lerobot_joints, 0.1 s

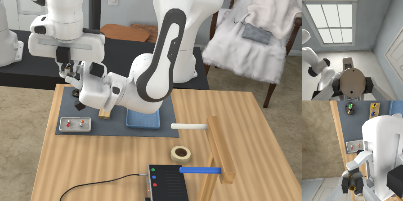R joints 21 6 20 126 -2 50 45, 467 -2 221, -1 1 -100, 5 100 0, 15. L joints 2 28 18 139 117 99 -170, 471 5 203, 12 -92 38, 99 13 0, 44. Camera 1365 170 784, -81 7 -59, 0 99 11
{"right_j1.pos": 21.1, "right_j2.pos": 5.8, "right_j3.pos": 20.2, "right_j4.pos": 125.5, "right_j5.pos": -1.6, "right_j6.pos": 49.5, "right_j7.pos": 45.3, "right_grip.pos": 19, "left_j1.pos": 2.1, "left_j2.pos": 28.0, "left_j3.pos": 17.7, "left_j4.pos": 138.8, "left_j5.pos": 116.6, "left_j6.pos": 98.5, "left_j7.pos": -170.4, "left_grip.pos": 55}

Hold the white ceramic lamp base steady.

{"right_j1.pos": 21.1, "right_j2.pos": 5.7, "right_j3.pos": 20.2, "right_j4.pos": 125.7, "right_j5.pos": -1.6, "right_j6.pos": 49.5, "right_j7.pos": 45.3, "right_grip.pos": 0, "left_j1.pos": 2.0, "left_j2.pos": 28.1, "left_j3.pos": 17.6, "left_j4.pos": 138.7, "left_j5.pos": 116.4, "left_j6.pos": 98.6, "left_j7.pos": -170.3, "left_grip.pos": 42}
